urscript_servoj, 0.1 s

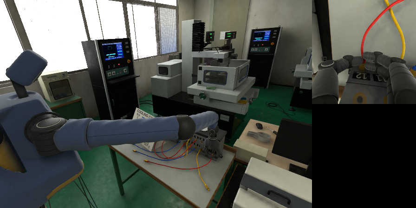R joints 87 45 -111 55 -67 10 7, 920 -605 909, 5 -1 -100, -11 99 -1, 1, tips 0 -14 159, 15 6 159, -15 13 162. Torso joints 836. Base. Camera -14 -938 1787, 67 63 -40, 66 -74 -7
servoj([1.5205, 0.7855, -1.9327, 0.9651, -1.1647, 0.1686, 0.1209])
rq_move(253)
set_thumb([0.000, -0.014, 0.159])
set_index([0.015, 0.006, 0.159])
set_middle([-0.015, 0.013, 0.162])
set_torso([0.836])
set_base([0.000, 0.000, 0.0000])

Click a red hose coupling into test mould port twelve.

servoj([1.5161, 0.7567, -1.9359, 0.9121, -1.1611, 0.1861, 0.1014])
rq_move(255)
set_thumb([0.000, 0.001, 0.150])
set_index([0.015, -0.004, 0.153])
set_middle([-0.015, -0.003, 0.153])
set_base([0.000, 0.000, -0.0005])
